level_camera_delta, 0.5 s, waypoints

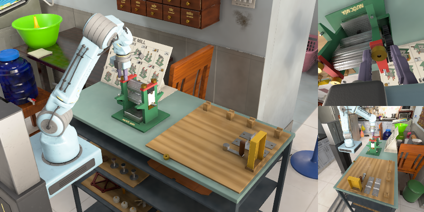R -179 741 1491, 0 100 0, -70 0 72, 32. Base. Camera 955, -1 52 86, 100 3 0

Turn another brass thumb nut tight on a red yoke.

R500501501500493500468 B500500500
